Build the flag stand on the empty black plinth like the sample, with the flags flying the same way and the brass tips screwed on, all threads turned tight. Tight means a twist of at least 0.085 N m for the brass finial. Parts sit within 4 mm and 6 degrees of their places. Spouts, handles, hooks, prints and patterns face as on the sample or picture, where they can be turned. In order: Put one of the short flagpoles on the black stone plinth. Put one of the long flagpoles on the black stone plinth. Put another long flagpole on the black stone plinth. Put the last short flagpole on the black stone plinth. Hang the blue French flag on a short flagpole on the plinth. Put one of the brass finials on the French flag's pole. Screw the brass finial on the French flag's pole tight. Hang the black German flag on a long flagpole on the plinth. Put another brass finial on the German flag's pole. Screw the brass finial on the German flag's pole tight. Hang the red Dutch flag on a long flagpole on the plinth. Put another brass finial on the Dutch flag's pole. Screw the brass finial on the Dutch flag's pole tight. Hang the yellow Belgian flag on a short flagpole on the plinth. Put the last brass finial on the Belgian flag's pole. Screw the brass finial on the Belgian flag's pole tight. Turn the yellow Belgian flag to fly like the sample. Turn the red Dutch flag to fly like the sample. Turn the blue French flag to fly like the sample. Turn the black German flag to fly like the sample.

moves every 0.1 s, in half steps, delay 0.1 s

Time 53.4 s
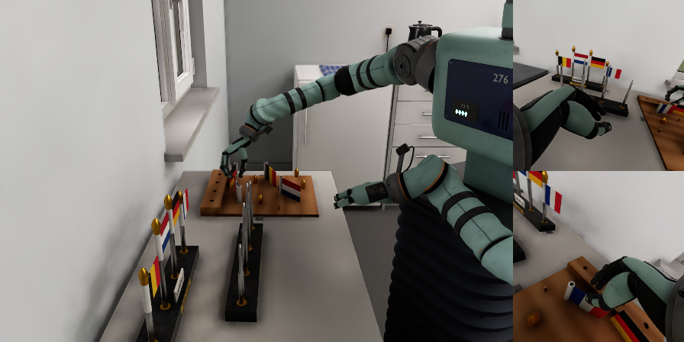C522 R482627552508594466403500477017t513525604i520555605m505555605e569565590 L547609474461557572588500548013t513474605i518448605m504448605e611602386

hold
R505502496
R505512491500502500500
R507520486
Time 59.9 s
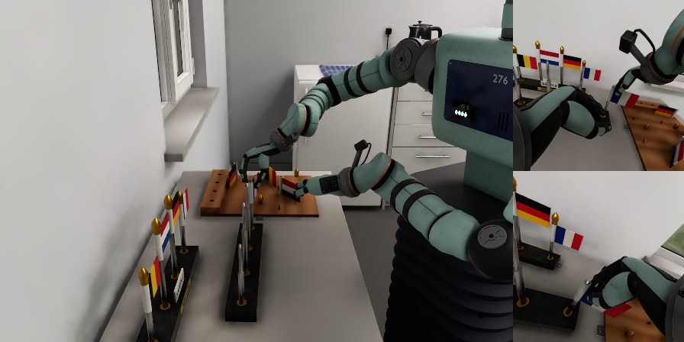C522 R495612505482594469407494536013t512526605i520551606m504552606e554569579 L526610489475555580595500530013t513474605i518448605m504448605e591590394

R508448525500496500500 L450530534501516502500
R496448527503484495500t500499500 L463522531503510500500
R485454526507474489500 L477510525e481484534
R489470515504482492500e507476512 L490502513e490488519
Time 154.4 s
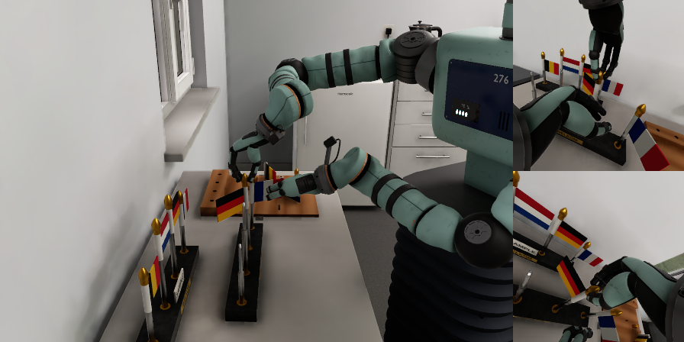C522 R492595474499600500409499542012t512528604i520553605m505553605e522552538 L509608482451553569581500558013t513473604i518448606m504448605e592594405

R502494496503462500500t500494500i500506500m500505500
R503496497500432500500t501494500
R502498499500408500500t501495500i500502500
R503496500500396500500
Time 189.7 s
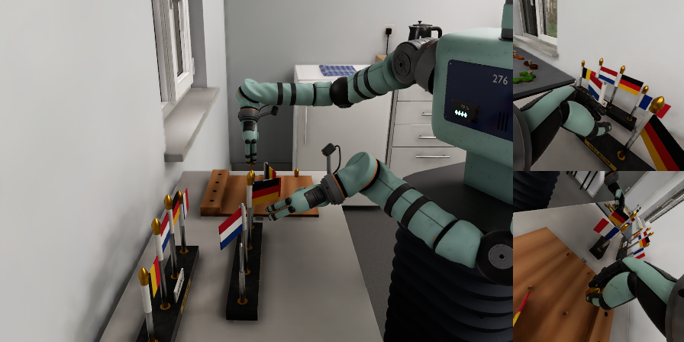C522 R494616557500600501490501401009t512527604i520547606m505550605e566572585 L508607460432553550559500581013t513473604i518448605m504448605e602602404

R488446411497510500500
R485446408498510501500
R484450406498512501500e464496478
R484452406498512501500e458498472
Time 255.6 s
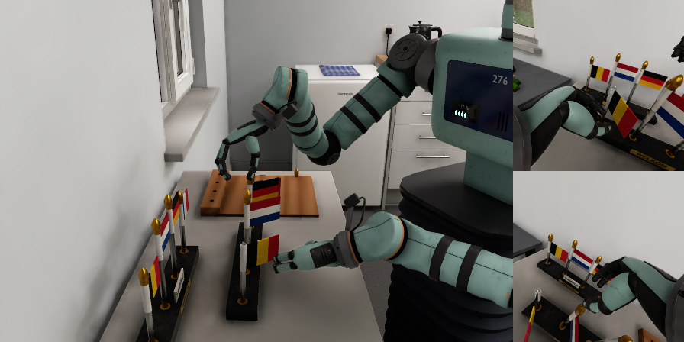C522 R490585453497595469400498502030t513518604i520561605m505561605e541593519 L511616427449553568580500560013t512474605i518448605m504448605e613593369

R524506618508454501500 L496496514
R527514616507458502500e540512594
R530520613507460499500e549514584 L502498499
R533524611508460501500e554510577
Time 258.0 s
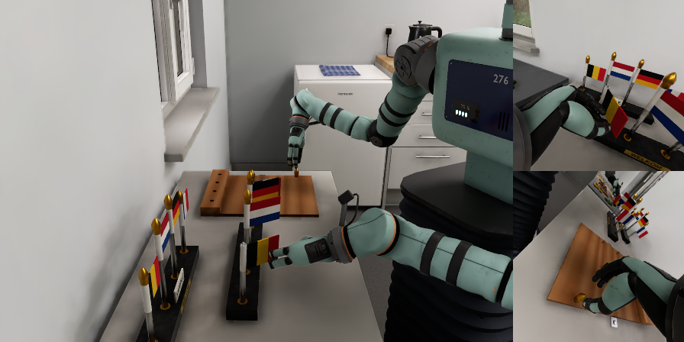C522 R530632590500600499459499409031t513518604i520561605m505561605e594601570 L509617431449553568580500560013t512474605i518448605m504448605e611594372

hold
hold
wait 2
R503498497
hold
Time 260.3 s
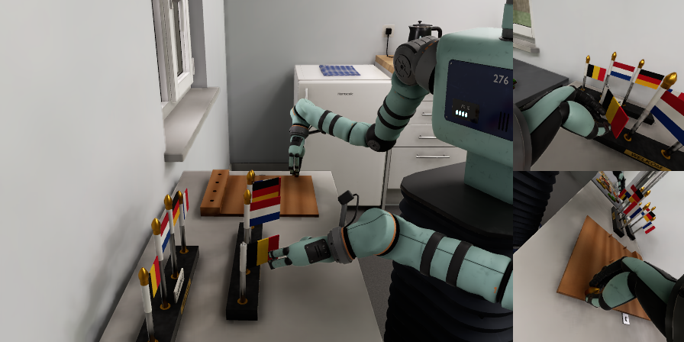C522 R531640591501600500458500409011t513526605i520549605m505550605e592603567 L509617431449553568580500560013t512474605i518448605m504448605e611594372

R502494499i499495498
R502478499t501510497m499495498e500498503
R500458497
R491444486501504502500t501511497m500494498
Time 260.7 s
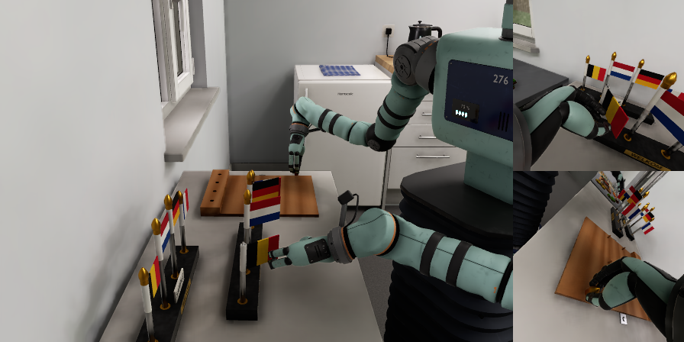C522 R531638591500600500458500409010t513527604i520549605m505550605e592603567 L509617431449553568580500560013t512474605i518448605m504448605e611594372

R478436474500506500500
R464430457498510501500t501512496i499494498m500494497
R454428445498512501500t501513496m499493497e482492507
R453430435498514501500e474496501
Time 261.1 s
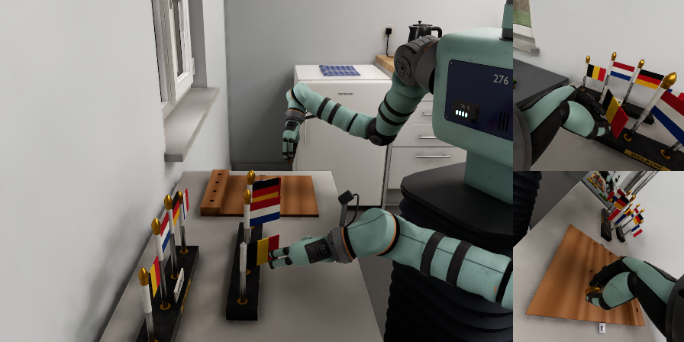C522 R524624584500600501453501412009t513527604i520549605m505550605e593600571 L509617431449553568580500560013t512474605i518448605m504448605e611594372

R454434429498514501500e473496499
R457440424498514501500e470496499
R460442421498514501500e466496497
R460446418498514501500e462496495
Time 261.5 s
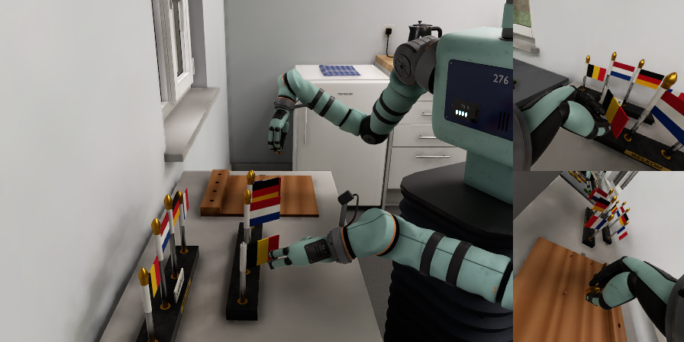C522 R514611568500600501444501417009t513528604i520549605m505549605e588599572 L509617431449553568580500560013t512474605i518448605m504448605e611594372

R462448414498514501500e457494492
R464452410498514501500e454494489
R464454410498514501500e449492486
R465456409498514501500e445492484
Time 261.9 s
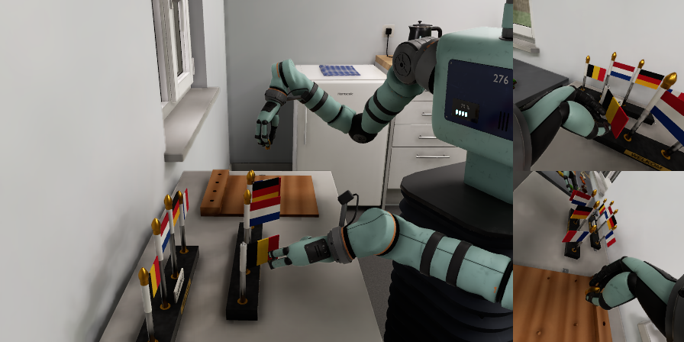C522 R505600549500600501435501424009t513528604i520549605m505549605e579597571 L509617431449553568580500560013t512474605i518448605m504448605e611594372

R468458406498514501500e442490481
R470462405498514501500e440488475
R469462404498514501500e436486470
R470466402498514501500e434484464
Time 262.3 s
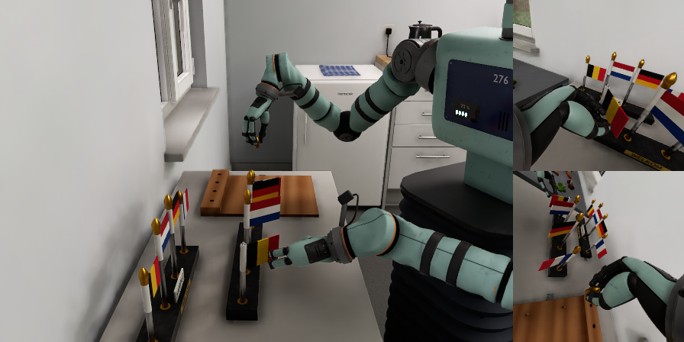C522 R498592528500600501427501431009t513528604i520549605m505549605e566594567 L509617431449553568580500560013t512474605i518448605m504448605e611594372

R473468403498514501500e434484459
R475470401498514501500e436482452
R476472397498514501500e437482443
R479476397498514501500e440484435
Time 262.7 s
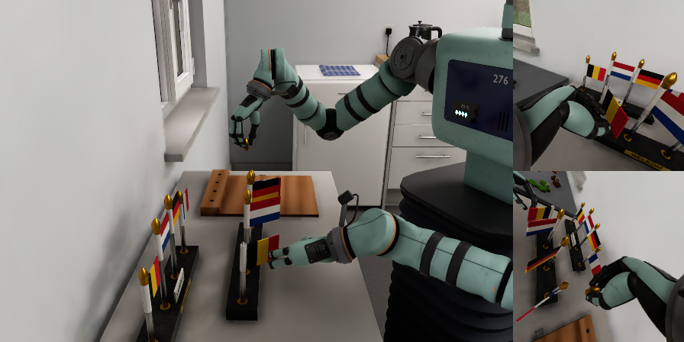C522 R492587509501600501421501438009t513528604i520549605m505549605e552590559 L509617431449553568580500560013t512474605i518448605m504448605e611594372

R479480397500514503500e445484428
R481482396500514503500e450484422
R485484395500514500500e458486415
R487490394498512501500
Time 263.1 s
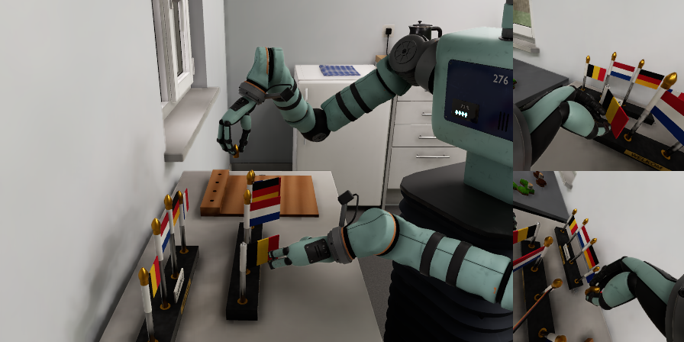C522 R487583484500600501414501448009t513528604i520549605m505549605e540586544 L509617431449553568580500560013t512474605i518448605m504448605e611594372

R489494394498512501500
R495500395498514501500
R498506395500514503500
R502514394501514502500
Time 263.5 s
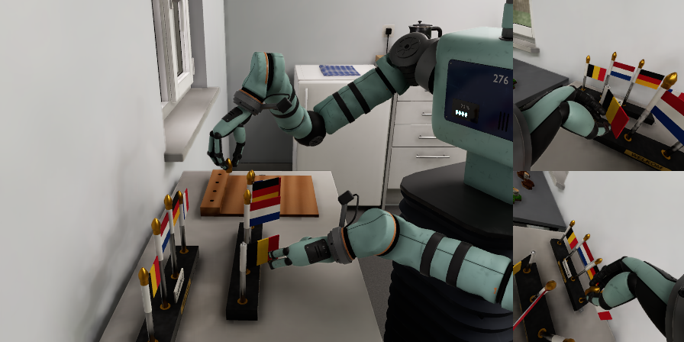C522 R484583460500600500409501458009t513528604i520549605m505549605e533583525 L509617430449553568580500560013t512474605i518448605m504448605e611594372

R508522397500514500500
R518534404498514501500
R526546413498514501500
R530552430498514501500
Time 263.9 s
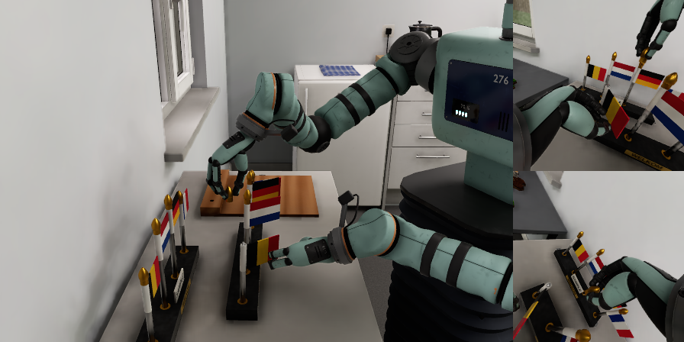C522 R486590438501600501405501468009t513528604i520549605m505549605e533581508 L509617430449553568580500560013t512474605i518448605m504448605e611594372

R533552446500512503500
R526542465
R516528482500502500500
R508514494
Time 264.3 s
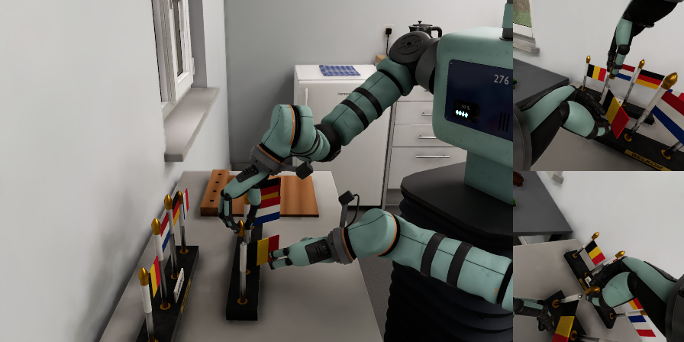C522 R492599428500600501403500474009t513528604i520549605m505549605e538584499 L510617430449553568580500560013t512474605i518448605m504448605e611594372

hold
hold
R501496502
R501498502t501515495i498493498m500492496
R502502506t502516494i498492497m500491496
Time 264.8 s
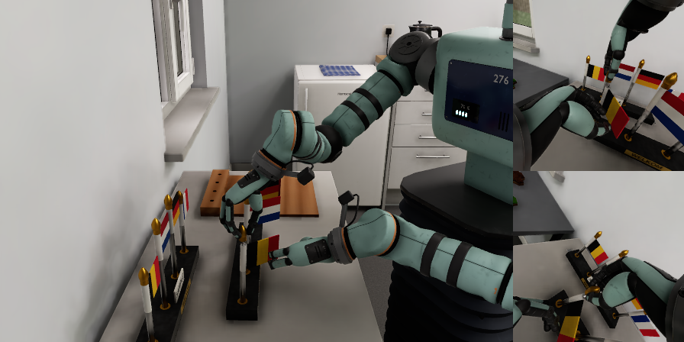C522 R492602427500600501403500475009t513528604i520549605m505549605e539584499 L509617430449553568580500560013t512474605i518448605m504448605e611594372

R504506507498500501500t502517494
R502506506
R503506503t501517494
R503506503
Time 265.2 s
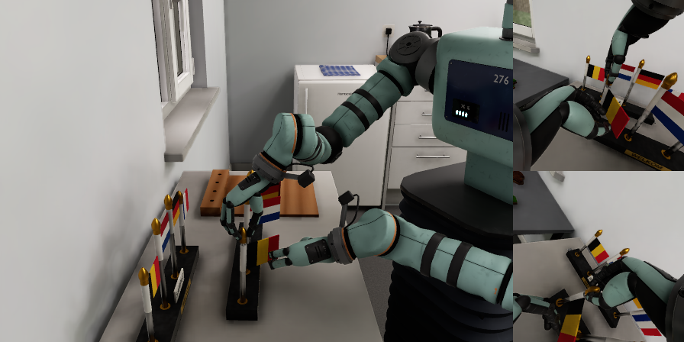C522 R492603428500600500403500475008t513528604i520549605m505549605e539585500 L509617430449553568580500560013t512474605i518448605m504448605e611594372

R501506502500506500500
R501502502500528500500t501515495i499493498m500492497e500492482
R502502499499552498500t501514495m500493497e496478467
R499502496499568498500i499494498e505476446
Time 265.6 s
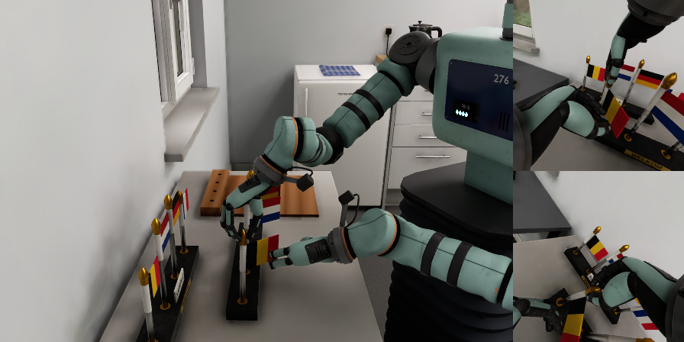C522 R492604428499600500401499484008t513528604i520549605m505549605e539585499 L510617430449553568580500560013t512474605i518448605m504448605e611594372

R496502498502576499500t501513496
R500500500502580499500t501512496i498495498m500494497
R503502500500580500500e531466422
R504502502501580502500e512446433 L501496502
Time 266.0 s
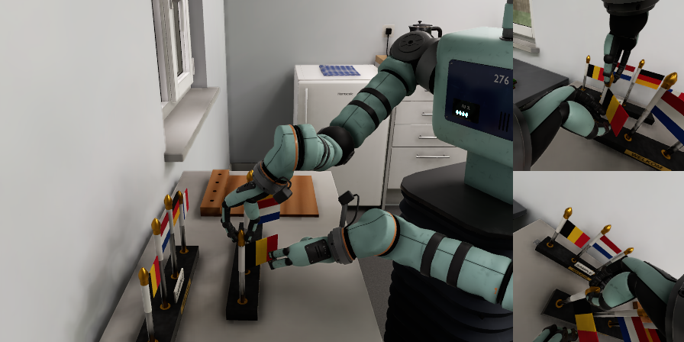C522 R492604428501600499408501538009t513527604i520549605m505549605e544581484 L510617430449553568580500560013t512474605i518448605m504448605e611594372

R504502502501578502500t501510497i499496499m500495498e500428440
R504502502501564502500t500503500i500499500m500498500e494428453
R501500504500546500500t500499500i500501500m500501500
R502494506500524500500t500499500i500501500m500501500
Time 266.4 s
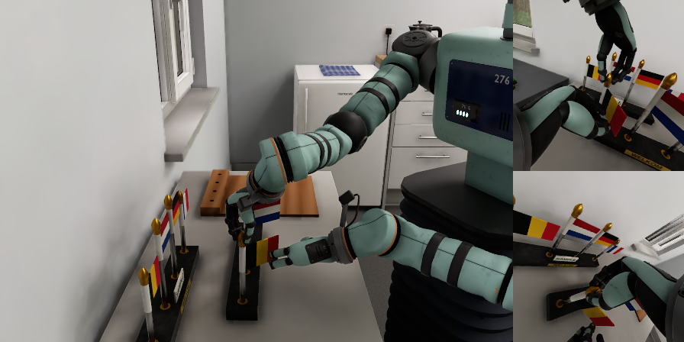C522 R492604427500600499437500578009t513527604i520549605m505549605e545567472 L510617430449553568580500560013t512474605i518448605m504448605e611594372

R507490505500502500500t501499500i500502500m500502500
R508488506500482500500t501498500i500503500m500502500
R506488508500462500500t500495500i500507500m500507500e490542537
R504492507498430501500i500507500m500507500e465548574
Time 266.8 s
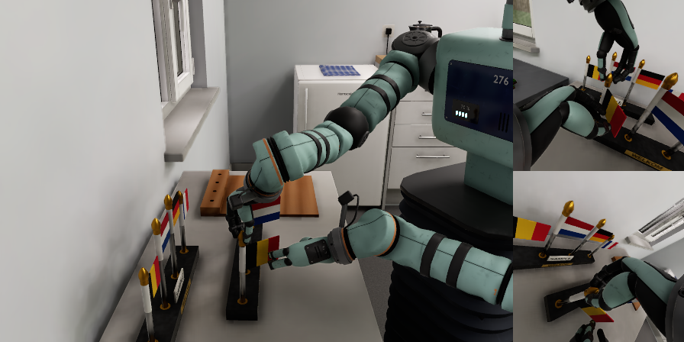C522 R492603427500600500445500583014t513524605i520551605m505552605e546567471 L509617430449553568580500560013t512474605i518448605m504448605e611594372

R504496505500402500500e445540606
R507502505502390499500
R504502505502388499500
R500498503499386498500
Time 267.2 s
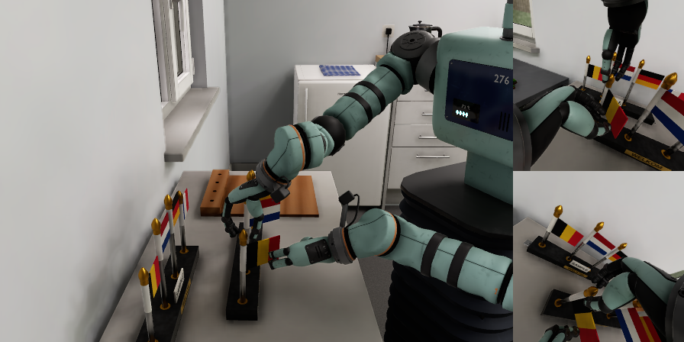C522 R493603428499600500405499531025t513520605i520558605m505558605e536576491 L510617430449553568580500560013t512474605i518448605m504448605e611594372

R501496502499386498500
R501494502499388498500
R500494503499388498500
R497494503499388498500
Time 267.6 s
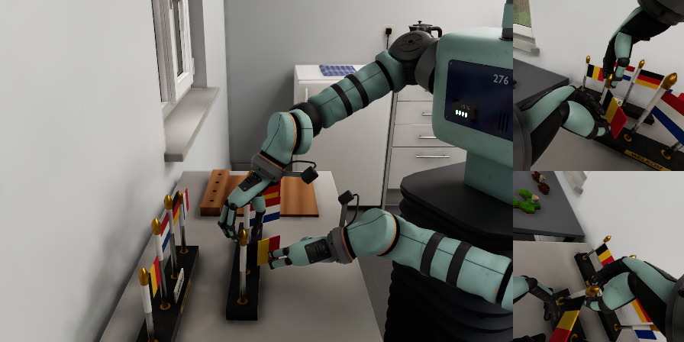C522 R493604428500600501414500448026t513520605i520558605m505558605e528573512 L509617430449553568580500560013t512474605i518448605m504448605e611594372

R496494501499388498500
R494492500497388500500
R496492498497388500500e498486454
R499494498499388498500
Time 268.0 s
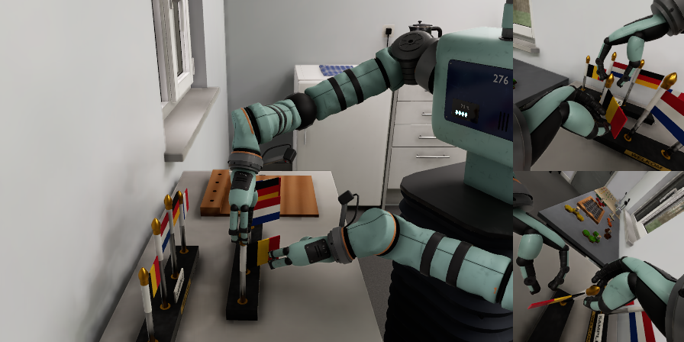C522 R493604429500600501483501401026t513520605i520558605m505558605e525569517 L509617430449553568580500560013t512474605i518448605m504448605e611594372

R502496499499392498500
R502494499497410500500
R502494499498434501500
R504494502501466502500
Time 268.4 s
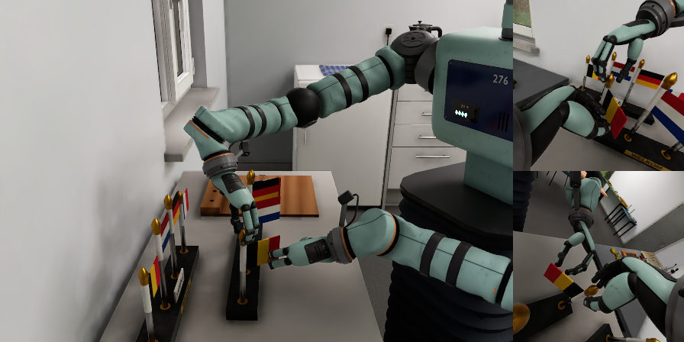C522 R492603428500600499558499419026t513520605i520558605m505558605e526561499 L509617430449553568580500560013t512474605i518448605m504448605e611594372

R505494503501490502500
hold
hold
hold
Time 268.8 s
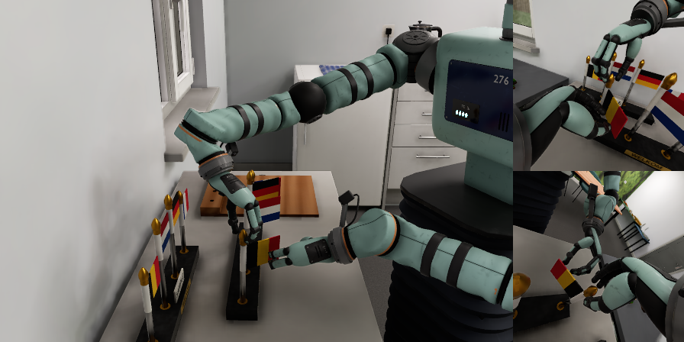C522 R492603428500600500570500429026t513520605i520558605m505558605e527557492 L510617430449553568580500560013t512474605i518448605m504448605e611594372

R503498500500500500500
Rt500506500i500496500m500495500
R506496500
Rt500506500i500496500m500495500
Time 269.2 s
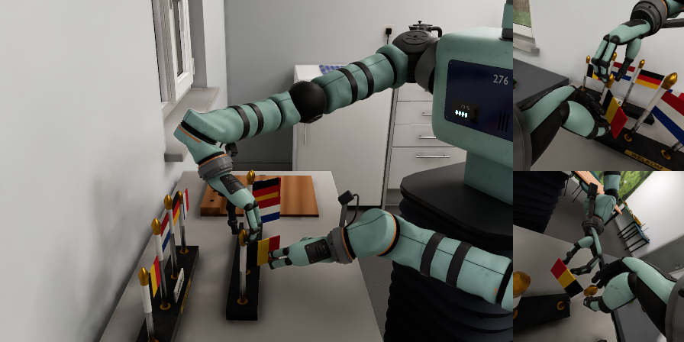C522 R492603428500600500570500429024t513521605i520557605m505557605e527557492 L509617430449553568580500560013t512474605i518448605m504448605e611594372

R505498503t500505500i500496500m500495500
R504498502500502500500t500504500i500496500m500495500
Rt500501500m500499500
R504498502500506500500t501507498i500498499m500498499
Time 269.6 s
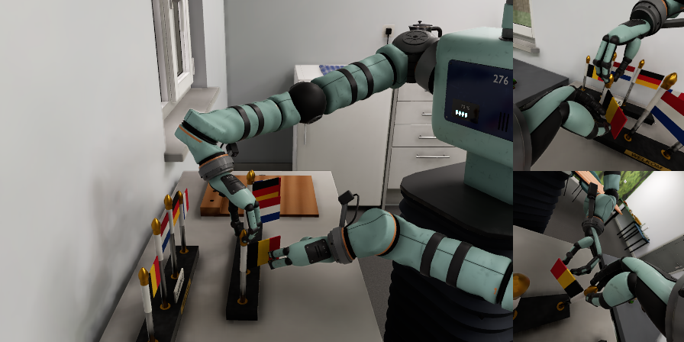C522 R492603428500600500570500428012t513527605i520553605m505551605e527558492 L509617430449553568580500560013t512474605i518448605m504448605e611594372

R505500503500510500500t501514495i499496498m500496497
R503502503500524500500t502517494i499494498m500494497
R500500500500546500500i499493498m500493497
R498500501500570500500t502515494i499492497
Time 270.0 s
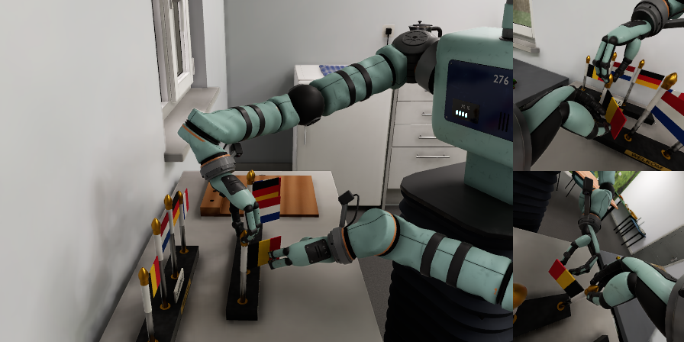C522 R493604428500600500562500422009t512530604i520552605m505551605e526560496 L509617430449553568580500560013t512474605i518448605m504448605e611594372

R498502501500594500500m499492497
R500502500500608500500
R503502500500612500500t503515495
R503500500498614501500e503514531
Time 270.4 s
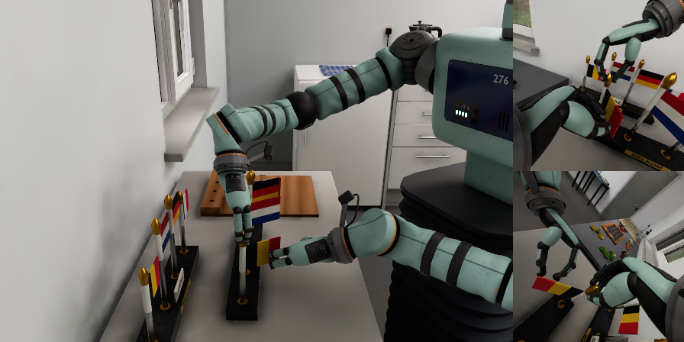C522 R492604428500600501500501400008t512530604i521551604m505550604e525568513 L510617430449553568580500560013t512474605i518448605m504448605e611594372

R503502500498614501500
R502502499498612501500
R502500499500614500500
R502500499501614502500t504516494i498493498
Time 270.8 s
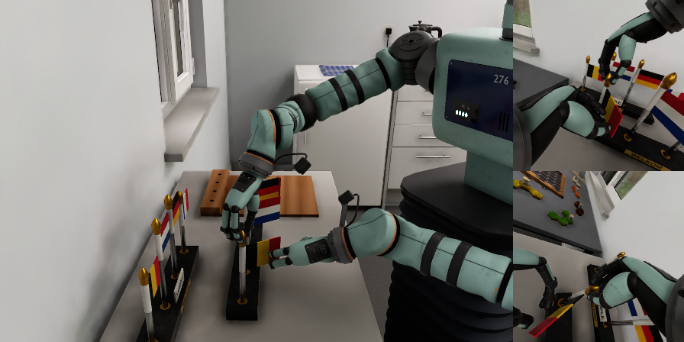C522 R492604428501600500425501434008t512530604i521551604m505550604e526570515 L510617430449553568580500560013t512474605i518448605m504448605e611594372

R500500500503614503500
R501500502501614502500
R503500500501614502500
R503500500503598503500t502508498i499496499m500497499
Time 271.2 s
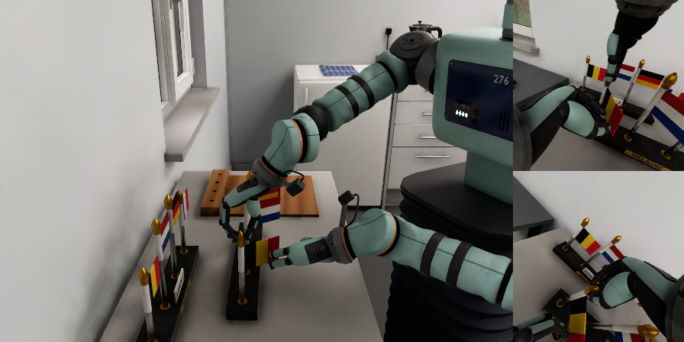C522 R492604427501600499401501515008t512530604i520552605m505550604e532573497 L509617430449553568580500560013t512474605i518448605m504448605e611594372

R506500500504568502500t499500500i500499500m500499500
R505500503503536500500t500499500i500501500m500501500
R505496506t500499500i500502500m500502500
R505494506501492502500t501499500i500503500m500502500
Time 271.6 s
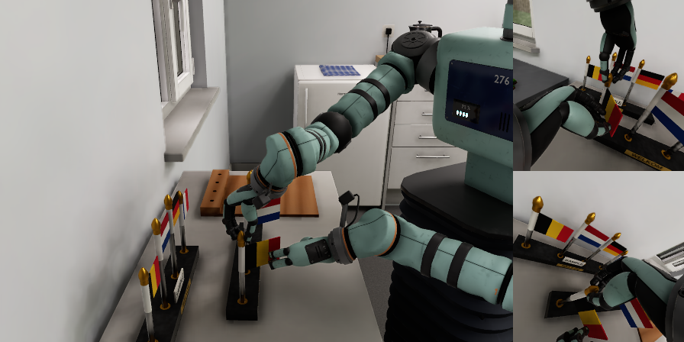C522 R492604427500600500422501563011t512528604i520552605m505551605e540572480 L510617430449553568580500560013t512474605i518448605m504448605e611594372

R507494505501474502500t501498500i500503500m500503500
R507494505500450500500t500493500i500506500m500506500
R505496506500422500500t500494500i500504500
R502496506500406500500t500495500i500502500e449490598
